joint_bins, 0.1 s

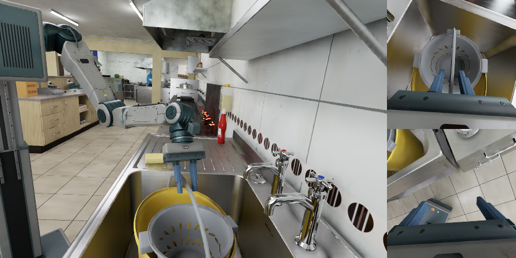R joints 45 7 72 22 -111 159, 725 -248 1082, 9 26 -96, 44 -88 -20, 110. L joints 43 9 58 22 -76 -33, 813 288 1000, 44 -22 -87, -46 -89 -1, 30. Torso joints 915. Camera 1144 -74 1283, -65 72 -24, 73 68 7

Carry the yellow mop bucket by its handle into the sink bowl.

128 128 128 128 128 128 255 128 129 131 129 125 129 140 128
